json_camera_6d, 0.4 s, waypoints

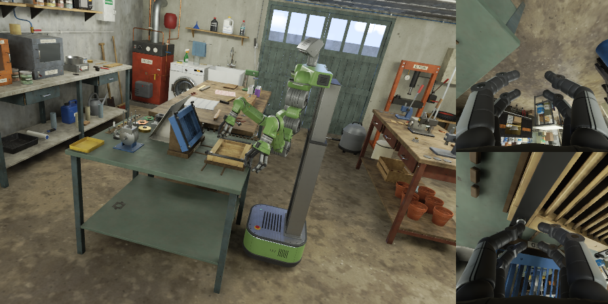R -43 -125 2171, -51 84 21, 31 40 -86, 20, tips 18 -18 147, 18 18 147, -18 17 146, -18 -17 146. L 123 80 1580, -46 89 9, 61 38 -69, 40, tips 19 28 146, 18 -28 146, -18 -28 146, -18 28 146. Base. Camera 833, 14 -91 -39
{"right": {"position": [-0.043, -0.125, 2.171], "rotation": [0.806, 0.372, 0.461, 0.309, 0.401, -0.863], "gripper": 0.020, "thumb": [0.018, -0.018, 0.147], "index": [0.018, 0.018, 0.147], "middle": [-0.018, 0.017, 0.146], "ring": [-0.018, -0.017, 0.146]}, "left": {"position": [0.123, 0.080, 1.580], "rotation": [0.650, 0.262, 0.714, 0.608, 0.384, -0.694], "gripper": 0.040, "thumb": [0.019, 0.028, 0.146], "index": [0.018, -0.028, 0.146], "middle": [-0.018, -0.028, 0.146], "ring": [-0.018, 0.028, 0.146]}, "base": [0.000, 0.000, 0.000]}

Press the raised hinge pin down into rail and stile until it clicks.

{"right": {"position": [-0.042, -0.127, 2.170], "rotation": [0.807, 0.374, 0.456, 0.309, 0.390, -0.867], "gripper": 0.020, "thumb": [0.019, -0.018, 0.147], "index": [0.018, 0.018, 0.146], "middle": [-0.018, 0.018, 0.146], "ring": [-0.018, -0.018, 0.146]}, "left": {"position": [0.123, 0.080, 1.580], "rotation": [0.650, 0.262, 0.714, 0.608, 0.384, -0.695], "gripper": 0.040, "thumb": [0.019, 0.028, 0.146], "index": [0.018, -0.027, 0.147], "middle": [-0.018, -0.027, 0.147], "ring": [-0.018, 0.028, 0.146]}, "base": [0.000, 0.000, 0.000]}
